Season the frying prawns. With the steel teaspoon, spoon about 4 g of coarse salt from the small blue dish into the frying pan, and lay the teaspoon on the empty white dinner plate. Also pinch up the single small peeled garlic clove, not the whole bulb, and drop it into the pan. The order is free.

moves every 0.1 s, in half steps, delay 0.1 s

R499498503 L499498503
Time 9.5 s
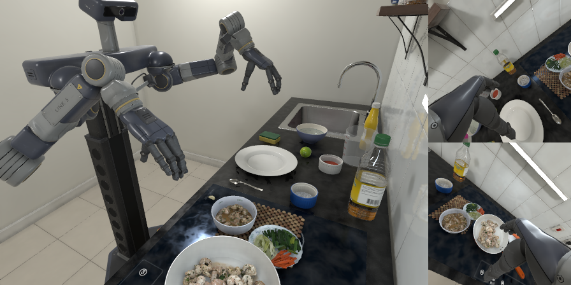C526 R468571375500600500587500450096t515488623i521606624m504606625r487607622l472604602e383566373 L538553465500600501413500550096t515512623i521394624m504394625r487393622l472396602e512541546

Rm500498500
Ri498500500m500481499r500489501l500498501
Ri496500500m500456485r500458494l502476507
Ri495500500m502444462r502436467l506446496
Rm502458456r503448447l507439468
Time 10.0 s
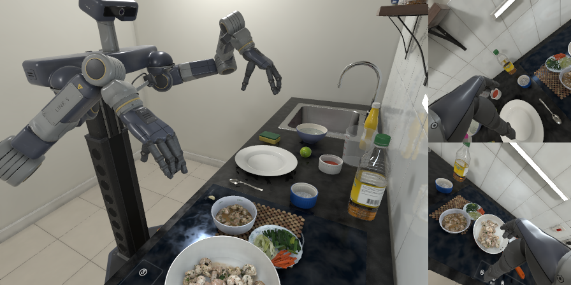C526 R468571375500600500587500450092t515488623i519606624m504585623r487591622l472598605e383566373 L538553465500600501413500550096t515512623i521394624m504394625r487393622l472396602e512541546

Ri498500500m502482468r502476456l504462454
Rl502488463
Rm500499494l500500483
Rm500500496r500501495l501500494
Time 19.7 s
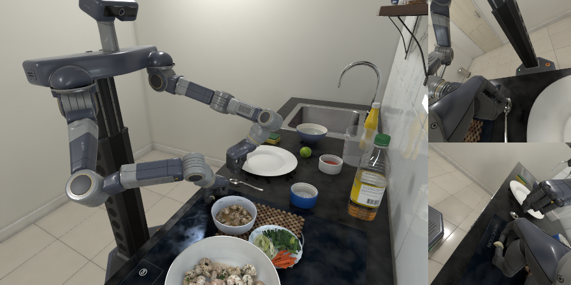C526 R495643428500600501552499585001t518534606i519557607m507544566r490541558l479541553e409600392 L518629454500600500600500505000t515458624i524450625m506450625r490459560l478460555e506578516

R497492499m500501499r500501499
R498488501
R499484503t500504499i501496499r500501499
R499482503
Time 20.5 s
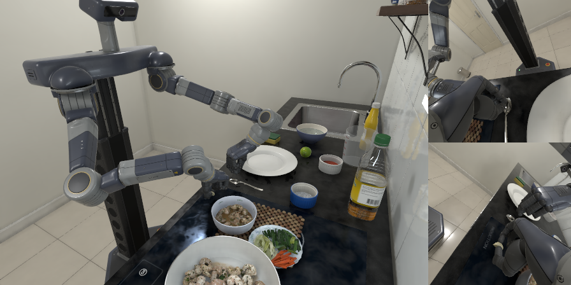C526 R495636428500600500552500585001t518534607i519556608m507545564r490542557l479541552e410598390 L518629454500600500600500505000t515458624i524450625m506450625r490459560l478460555e506579516

R497474504
R496486502
hold
R498498501
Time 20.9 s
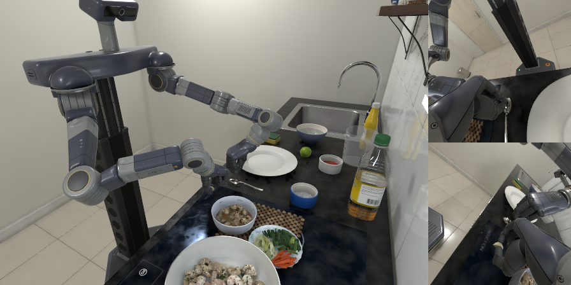C526 R495632428500600500552500585001t518534607i519556608m507545564r490542557l479541552e410596389 L518629454500600500600500505000t515458624i524450625m506450625r490459560l478460555e506578516

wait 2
R498496501 L496502502
R497482495500506500500 L497512499
R495462487500512500500 L495526496e495498487
R492442475500518500500 L495532496
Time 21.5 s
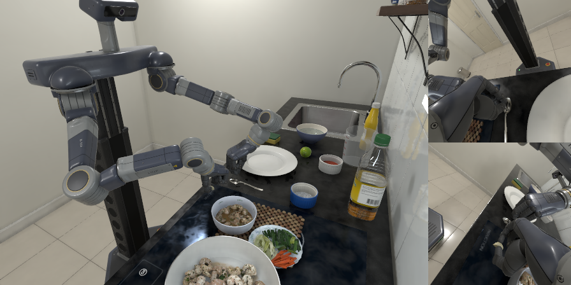C526 R495630427500600500554500584001t518534607i519556608m507545564r490542557l479541552e410595388 L518630454500600500600500505000t515458624i524450625m506450625r490459560l478460555e506579516

R491432464499522498500 L495530496
R490438446501528497500e476476476 L496524497
R491450430501534497500 L497516499
R493468418502536495500 L498512501
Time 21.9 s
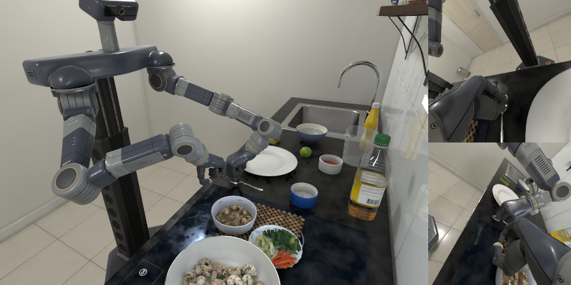C526 R493617419501600500567499574001t518534607i519556608m507545564r490542557l479541552e406591384 L518636452500600500600500505000t515458624i524450625m506450625r490459560l478460555e505580513

R495486412503536494500 L496510502500498500500
R496498410503536494500 L486510507502490499500
R498500409502536495500e466502495 L474508511502480499500
R498500409502538495500e469500496 L462506518500470500500t502485495i498506498m500504498
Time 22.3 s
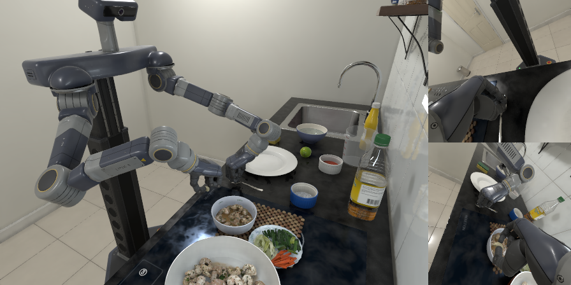C526 R492613400506600502585494553001t518534607i519556608m507545564r490542557l479541552e398591382 L516638452500600500600500508000t515459624i523451625m506452624r490459560l478460555e504582515

R498500409501538493500e474502498 L452504520500464500500t503474489i497512495m499510495r500500499
R496498410501536493500e479504499 L450504521500462500500t504469484i496514493m499513492r499499498l500499498
R496498410501536493500e485502501 L454502519498460501500t504471485r500499497
R496500410503538492500e488500499 L463502515499460503500i495512494m497511493
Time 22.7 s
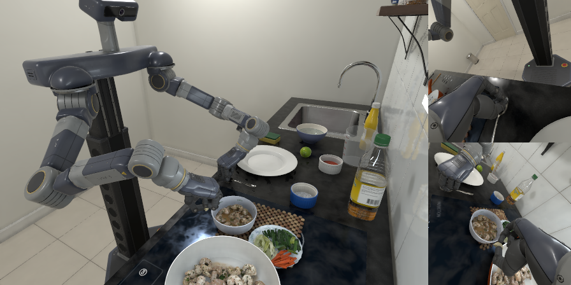C526 R492613379511599501596489527001t518534607i519556608m507545564r490542557l479541552e391592382 L508638456501600500595499532000t516456623i525452625m507453624r490458559l478460554e504591530

R497504411501536493500 L470502511501460502500t504473486i496514493m498511493r500499498l500499498
R499512420502530495500 L478502509500460500500t503478489i497514494m499509495
R501522432502524495500 L481502507500460500500t503479490i499512495m499508496e481524541
R504534451501516497500 L484502508501460502500i497513494l501500500
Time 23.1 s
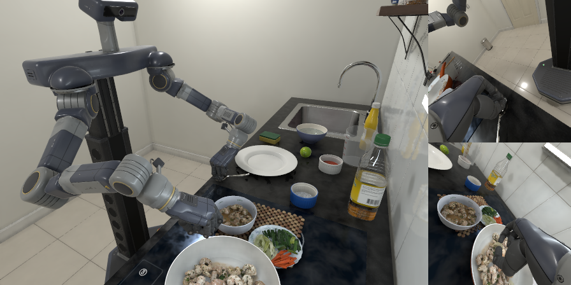C526 R492614362515599500599485504001t518534607i519556608m507545564r490542557l479541552e389592382 L502638458500600500583500555000t515456623i521450625m507453623r490457557l478458552e500598541

R506542463499510498500 L486502507501460502500t501484493i497509496m498506497r500500501l501501501
R507546474 L488502506500460500500t501489496i500507497m498503498r500501502
R506548481497502499500 L489502506500460500500t501486495i500508497m498504498l500501502
R505542488 L492502506500462500500t501485494m499505497
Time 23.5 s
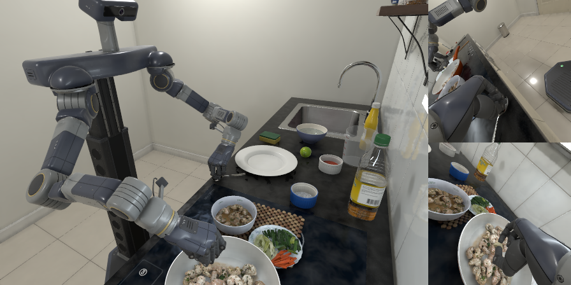C526 R493624350517598499598483493001t518534607i519556608m507545564r490542557l479541552e391594383 L499638458500600500560500580000t515456623i524451625m506453624r490457558l479459552e495603549

R503532492t500503498 L496502505500462500500t502484493i497507497
R501516497t500501500i500499500 L497502504500460500500t502484493i497508496m500506497e479516520
R500504500t500499500i500501500 L499502503500460500500t502483492m500507496
Rt500498500i500502500 L499502503500460500500t503482492i497510495
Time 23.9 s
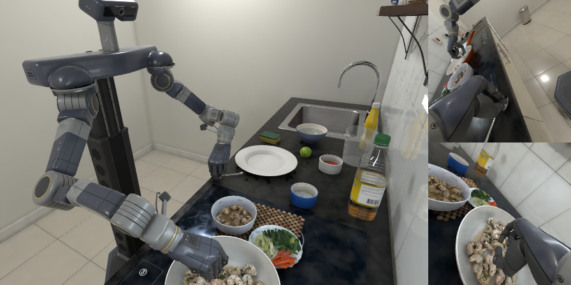C526 R494631348517598499598482492001t518534607i519556608m507545564r490542557l479541552e393597385 L498638459500600500535500594000t515455623i523450625m505453624r490458559l478459554e490608554

Rt500496501i500504500 L501500502500460500500t503482491i497511495l501500499
Rt500495501i500505500 L503500501500460500500t503481491i497512495m501508495r500500499
Rt499489500i498513500m500499504r500499504l500499503 L504500500500460500500t503480490
Rt499492499m500500506l500499504 L507500501500462500500t503480490i498514494m500509495r500499499l500499499
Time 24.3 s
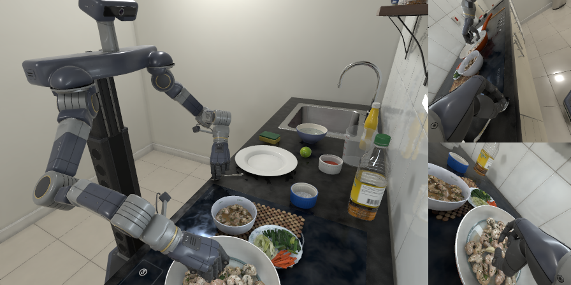C526 R494631348518598498598482492007t518530607i519560608m507545564r490542557l479541552e393597385 L498639459500600500506500600000t515454622i522449625m505453624r490458558l479459553e485612556

R499494503t500500499i499503500m500500506l500499503 L509500500500462500500t502478489i497515493
R499476503t500496499i499506499m500500506r500500502l500500502e499484489 L509500500500460500500m498510493r500499499
R496454505r500500502l500500502 L508500498500460500500t503477488m499511493
R490434507t499495500 L508500498500462500500i498517492
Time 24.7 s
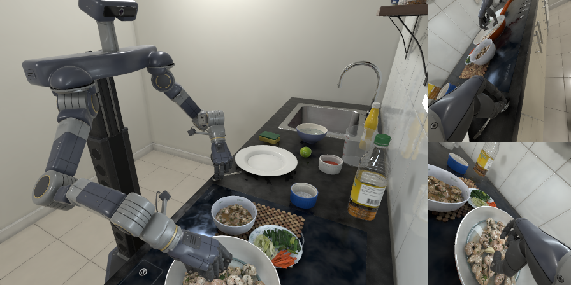C526 R495629348518598498598482492017t517524607i517569608m507544571r490541561l478540556e392595384 L500639458499600500476500597000t515453622i521448626m505453624r490457557l478459552e480616555

R487422514501500497500t499497500i499503500m500500501r500500502l500500502 L511500499502462499500t505476487m500511494r499500499l500500499e494506485
R476422528500498496500t498491507i498510509r500500502 L511500499502462499500t503484491i500513495m500507496r499499498l500499498e496506484
R464430543501498493500t499488514i498517518 L510502497500462500500t501492495i501508497m500503498e496508479
R452446556501498488500t498479517i499523516r500500502 L510502497500462500500t500501499i501505499m500499501r500499498l500499498e495508478
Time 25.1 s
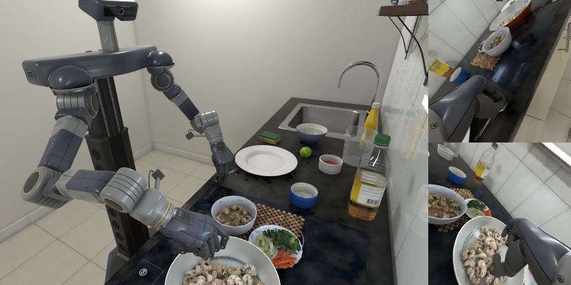C526 R492614351519598498598481493028t516517608i516577610m507544574r490541564l478540558e389591382 L503638458500600500449500586000t515453622i522449626m505453624r490457556l478458551e478618551

R446460566500496487500t499477510i501521506l501499501 L509500500500460500500t500505500i501502499m501497502r500500499l500500499e499504476
R443468572500494487500t502483503r500499501 L508502498500460500500i500499500m500496502r500501502l501501502
R443470572501494488500t501492499 L508502498502462499500r500502504l501502503
R443470572501494488500t500496499e449534536 L508500498502462499500t500495499i500501500m500499501r500502504l501502504
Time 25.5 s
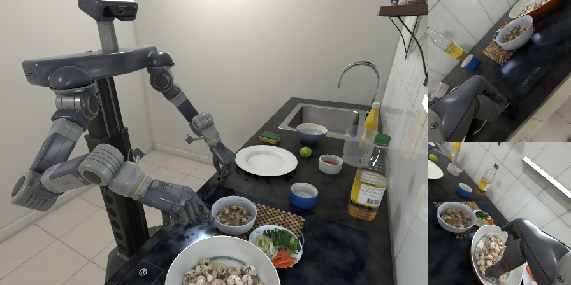C526 R481604364529596498596471495067t515492624i515604624m507544574r490541566l479539559e376598386 L505638457500600500426500567000t515457622i524451625m505453623r490457555l478458550e478619546

R443472572500494487500e451532541 L506500499500462500500t501491498i499502499m500501500r500501503
R446472569500494487500e458534544 L503500501500462500500t501490497i499504498m500502499l501500502
R450474564501496488500e466530543 L501500502500460500500t501490496i498505497m500503498
R460480550503496492500 L500500500500460500500t501490496i497506497
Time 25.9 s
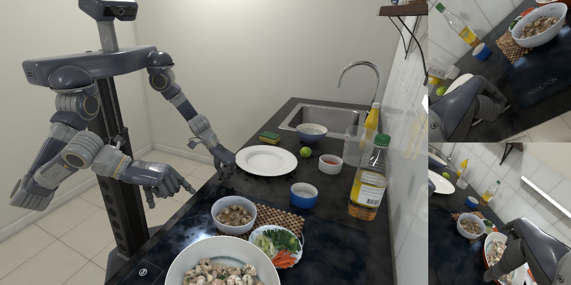C526 R469598379538592499592462499072t515488623i516606624m507544574r490540566l479539559e365606396 L506639456500600500410500543000t515455622i525450625m505453624r490459560l478460554e478619540

R475486533502496495500 L500500500500464500500t501489496i497507497m501504498
R489494517 L500500500500470500500t501489496i497508497m501505497
L501498502500478500500t502487496i497510497m501506497r500500499l500500499
L501490502500488500500t501487495i497510496r500499498l500499498
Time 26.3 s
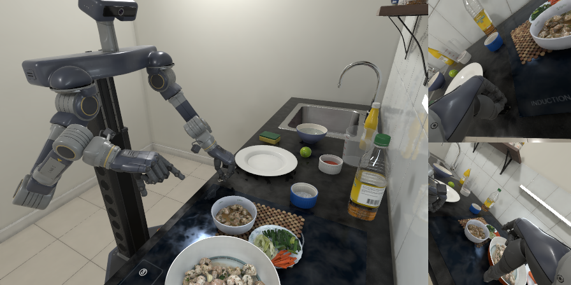C526 R463595386542591500591458501072t515488623i516606624m507544574r490540566l479539559e362609401 L506639456500600500401500517000t516453622i524449625m505453624r490458560l479459554e479618533

R499498503 L499480503t501485494i496511495m499507496
L499464503t501488495i497509496m499505497l500500499
L501454502t501490496i497507497m499504497r500500501l500501501
L502454499t502486494i497509496m500506496
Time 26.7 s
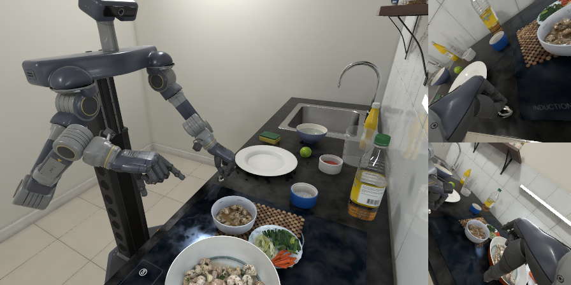C526 R463595386542591500591458501072t515488623i516606624m507544574r490540566l479539559e362609401 L507634456500600500401500511000t515454623i524450625m506453624r490458558l478459553e481617530

L502462499t501487494i497508496m499505496
L501478502t502484493i497510496m499507496
Li497510495r500500499
Lt502483492i497511495m499508495r500500498l501499498
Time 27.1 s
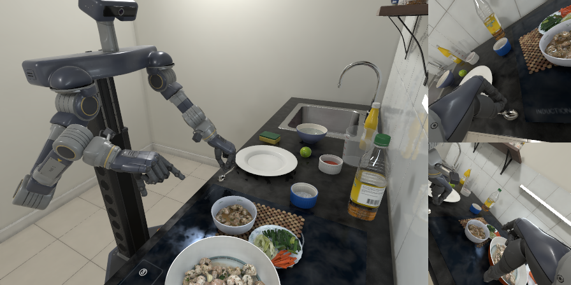C526 R463595386542591500591458501072t515488623i516606624m507544574r490540566l479539559e362609401 L507627455500600500401500512000t515454623i524450625m506453624r490458559l478460554e484614527

Lt500493496i499505497m499502498r500499497
Lt500500499i500501499m500499500
Lt500503500i500499500m502497502r500499498l500499499
Lr500501501l500500501e506494503
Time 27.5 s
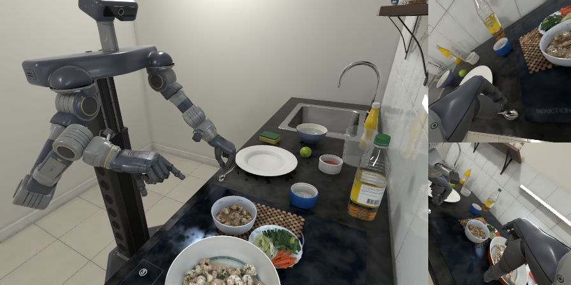C526 R463595386542591500591458501072t515488623i516606624m507544574r490540566l479539559e362609401 L507627455500600500401500512000t515453622i524451625m504453623r490457557l479459552e484614527

L501500502t499503500i500501500m500498501r500501502l500501502
Lr500501503
L499500503l501501502
Lr500501502
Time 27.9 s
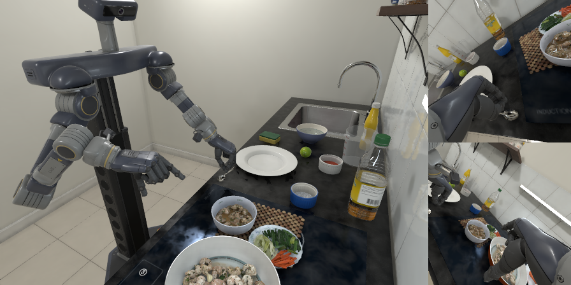C526 R463595386542591500591458501072t515488623i516606624m507544574r490540566l479539559e362609401 L507627455500600500401500512000t516455621i525449626m505452624r490458558l478459553e485613527

Lt499502501
L497500504500508500500
L497502504499524498500
L496504505499536498500m499498501
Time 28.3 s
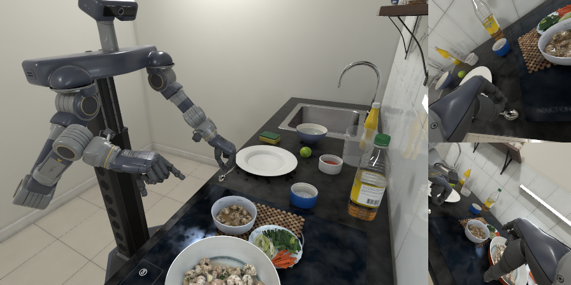C526 R463595386542591500591458501072t515488623i516606624m507544574r490540566l479539559e362609401 L507627455500600500401500516000t516455621i525449626m505452624r490459560l479460554e485613528

L497504506500544500500
L497504506500548500500t499503500
L497504506500546500500m500498501
L496502505498546501500e498504539
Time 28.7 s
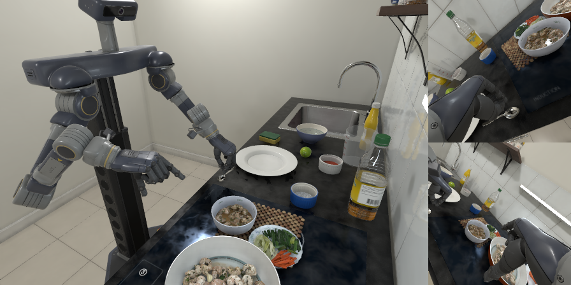C526 R463595386542591500591458501072t515488623i516606624m507544574r490540566l479539559e362609401 L507628456500600500412500548000t515455621i525449626m504451625r490459560l479460554e483615536

L496504505498548501500
L498504505499548498500t499501501
L498504505499546498500t499500501i499501500
L498502505498546501500
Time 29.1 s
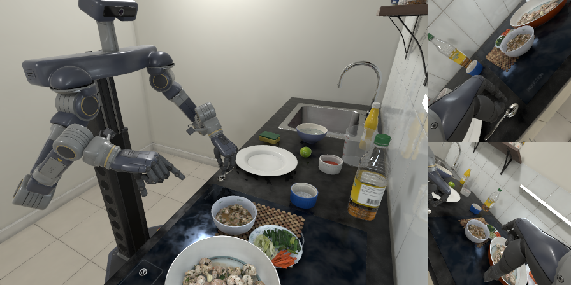C526 R463595386542591500591458501072t515488623i516606624m507544574r490540566l479539559e362609401 L506629457500600500435500576000t515457622i525449626m504450625r490459560l479460554e482616544

L497502504498548501500i499502499e511488526
L497504504500548500500m501501500
L498504505500548500500t500499500
L497502504500546500500
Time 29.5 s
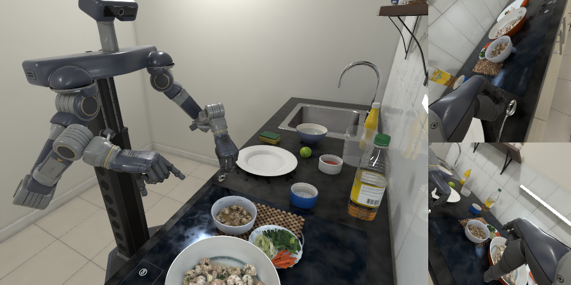C526 R463595386542591500591458501072t515488623i516606624m507544574r490540566l479539559e362609401 L506630457500600500466500594000t514457622i524450625m505449626r490459560l479460554e484614550

L497502504499546498500m500501499
L496504505497548499500
L496504505498548501500
L497504504500548500500
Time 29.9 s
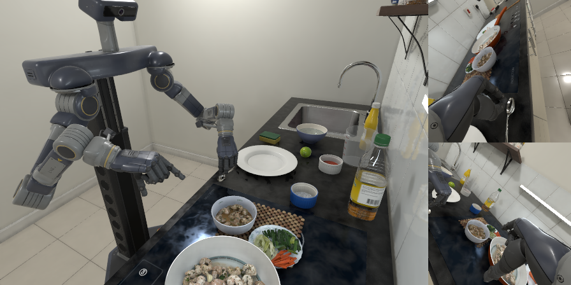C526 R463595386542591500591458501072t515488623i516606624m507544574r490540566l479539559e362609401 L505631457500600500501500600000t515456622i525450625m505449625r490459560l479460554e487611551

L497504504500548500500
L496504502500546500500e526476489
L496504502500546500500i499502499
L496506502499546498500
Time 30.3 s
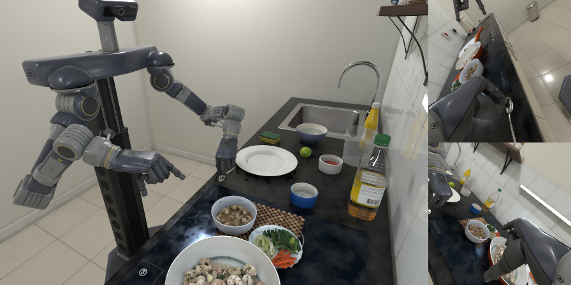C526 R463595386542591500591458501072t515488623i516606624m507544574r490540566l479539559e362609401 L505632458500600500531500595000t515456622i525450625m505449625r490459560l479460554e492607550

L496508505499546498500m500502499
L496514505500536500500
L499522503
L498524501500504500500
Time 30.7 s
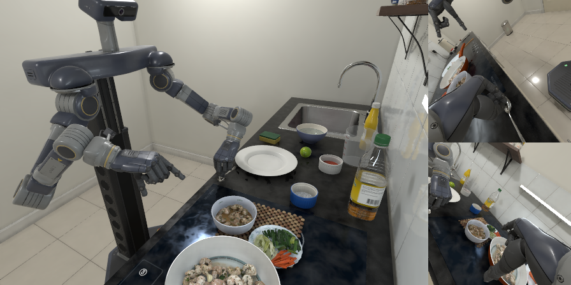C526 R463595386542591500591458501072t515488623i516606624m507544574r490540566l479539559e362609401 L504635458500600500561500579000t515456622i524450625m505450625r490459560l479460554e496603546

L498520501
L501512502500492500500
L503506501500480500500
L504504500500470500500i499503500m500502500e489510517
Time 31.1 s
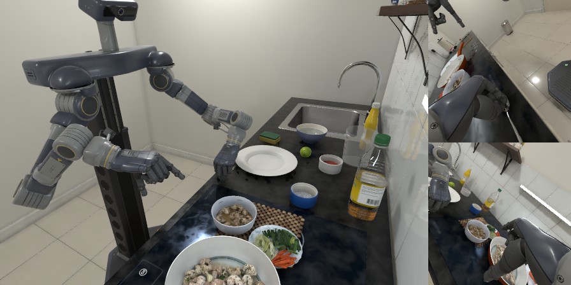C526 R463594386542591500591458501072t515488623i516606624m507544574r490540566l479539559e362609401 L504638458500600500560500580000t514457622i524450625m505450625r490459560l479460554e495605545

L508504498500464500500i499504499
L509504500500462500500
L508506498500460500500
L506504499502460499500t500493498m500503498l500500501
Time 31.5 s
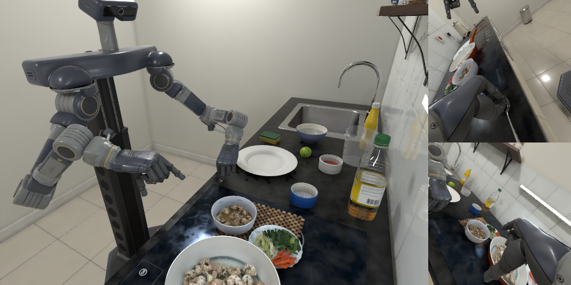C526 R463595386542591500591458501072t515488623i516606624m507544574r490540566l479539559e362609401 L506638457500600500535501594000t514457622i524452625m505450626r490459560l479460554e492607549

L504504500502460499500t502482493i497508497m500509495
L504504500500460500500t504472486i495513494m499514491r500499498l500499499
L502502499500460500500t504473486i495513493l500499498
L502502499500460500500t504475487m500513491r500499497
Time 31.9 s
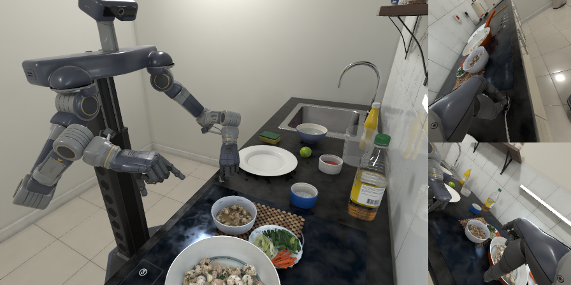C526 R463595386542591500591458501072t515488623i516606624m507544574r490540566l479539559e362609401 L507639456500600500506500600000t515453622i525453625m506451625r490458560l478459554e487611551

L500500500500462500500t502483493i495506497m498509494l500499498
L499500503500462500500t503476487i494510495m497513491e483514502
L499500503500462500500r499499499
L501500502499462498500i496515493r499499499l500500499
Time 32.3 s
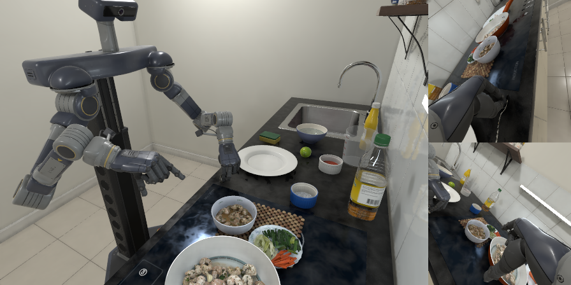C526 R463595386542591500591458501072t515488623i516606624m507544574r490540566l479539559e362609401 L507639456499600500478500597000t515452622i522450625m507451625r490458557l478458552e483615551

L500500500499462498500i497517492
L500500500500462500500r500500499
L498500501500462500500
L498500501502462499500t502483492i496511495m498510494r500499498l500499498
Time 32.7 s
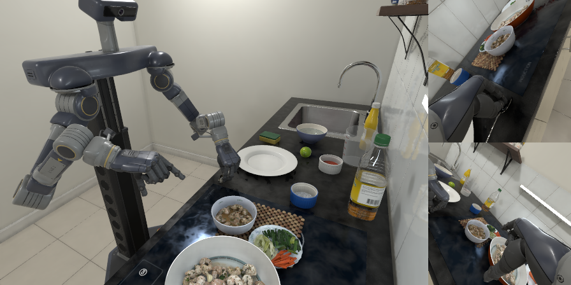C526 R463595386542591500591458501072t515488623i516606624m507544574r490540566l479539559e362609401 L508639456500600499451500587000t516451622i525452625m507451624r490457556l478458551e478618549

L498500501502462499500t501492496i497505498m498505497r500499498
L500498500500466500500t500501499i499501500m498501500r500499498l500499498
L500498500500472500500t500505500i499499501m498499501r500500499l501500500
L500494500500482500500r500501502l501501502
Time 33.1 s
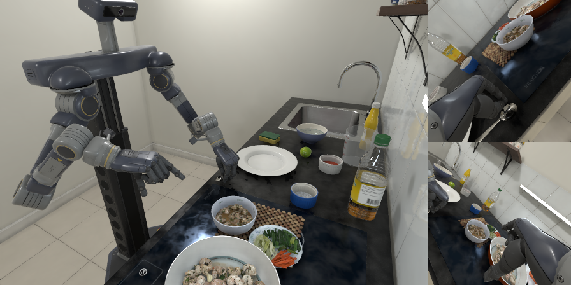C526 R463595386542591500591458501072t515488623i516606624m507544574r490540566l479539559e362609401 L508639456500600500429500571000t516453621i525450626m505451625r490456554l477457549e476620545

L499486503r500502504l501502504e513492495
L499472503r500502504l501502504e522486495
L501458502r500501503l501501503e528482490
L503454501t501502500i501499500r500500502e531480486
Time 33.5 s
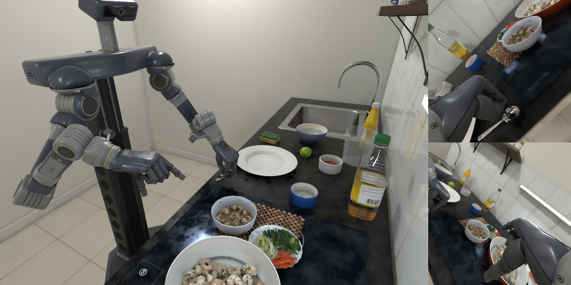C526 R463595386542591500591458501072t515488623i516606624m507544574r490540566l479539559e362609401 L508635456500600500425500567000t515455621i525450626m505451625r490458558l478459553e478619544

L502458499
L500470500t500502500r500500501l500500501
hold
L499496503i501497501
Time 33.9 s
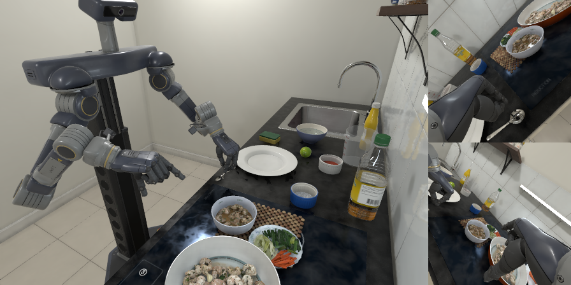C526 R463595386542591500591458501072t515488623i516606624m507544574r490540566l479539559e362609401 L508627455500600500426500567000t515456621i525452625m505451625r490458560l478459554e483616541

Lt500502500
hold
Rm500500501
Ri502500500m499500512
Ri505500500m498509532 Lt500501501
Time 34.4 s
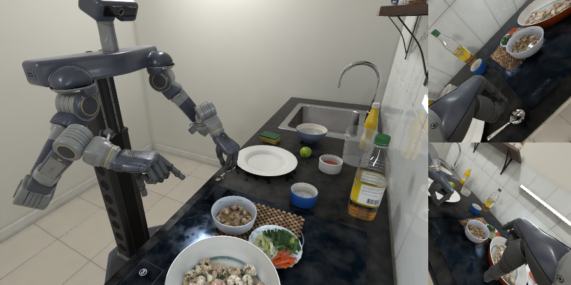C526 R463595386542591500591458501072t515488623i516606624m507544574r490540566l479539559e362609401 L508627455500600500426500567000t515457621i525450626m505451625r490458560l478459555e484615541

Ri507500500m499538547 Li500499500
Ri506501500m500560538
Rm501545519 Li500499500
Rm501526502
